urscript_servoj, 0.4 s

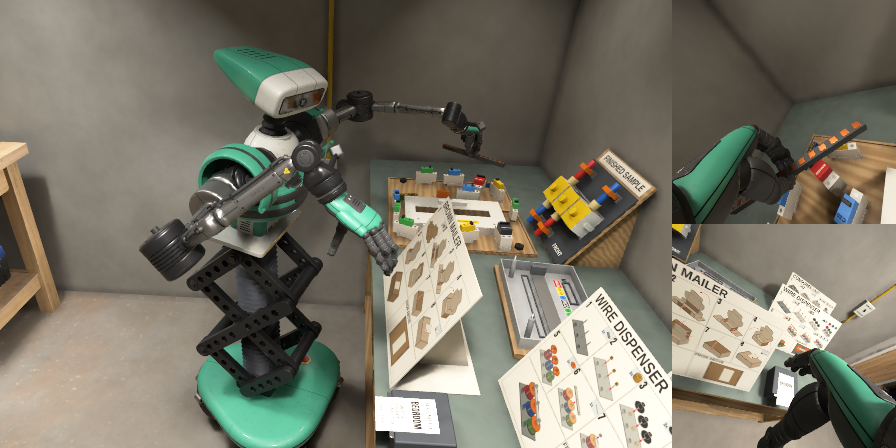R joints 36 86 10 112 86 -93 21, 431 -407 310, 0 0 -100, 100 0 0, 96, tips 15 -12 123, 21 106 124, 4 106 125, -13 107 122, -28 104 102. L joints 118 76 -106 88 46 -81 78, 550 586 187, 11 20 -97, -42 -88 -23, 7, tips 15 -35 124, 23 -57 125, 7 -57 125, -10 -43 56, -22 -41 51. Torso joints 237. Base. Camera 642 -1172 826, -28 82 -49, 94 34 3
servoj([0.6222, 1.4952, 0.1780, 1.9547, 1.5092, -1.6186, 0.3696]) # right
rq_move(0) # right
set_thumb([0.015, -0.012, 0.123]) # right
set_index([0.021, 0.106, 0.124]) # right
set_middle([0.004, 0.106, 0.125]) # right
set_ring([-0.013, 0.107, 0.122]) # right
set_little([-0.028, 0.104, 0.102]) # right
servoj([2.0534, 1.3248, -1.8538, 1.5356, 0.7972, -1.4108, 1.3695]) # left
rq_move(237) # left
set_thumb([0.015, -0.035, 0.124]) # left
set_index([0.023, -0.057, 0.125]) # left
set_middle([0.007, -0.057, 0.125]) # left
set_ring([-0.010, -0.043, 0.056]) # left
set_little([-0.022, -0.041, 0.051]) # left
set_torso([0.237])
set_base([0.000, 0.000, 0.0000])

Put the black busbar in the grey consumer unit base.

servoj([0.6238, 1.5003, 0.1735, 1.9557, 1.5127, -1.6141, 0.3718]) # right
servoj([2.0532, 1.3242, -1.8539, 1.5336, 0.7975, -1.4101, 1.3685]) # left
rq_move(255) # left
set_thumb([0.018, -0.054, 0.117]) # left
set_index([0.022, -0.047, 0.121]) # left
set_middle([0.005, -0.047, 0.120]) # left
set_little([-0.022, -0.042, 0.051]) # left
set_base([-0.007, 0.011, -0.1925])
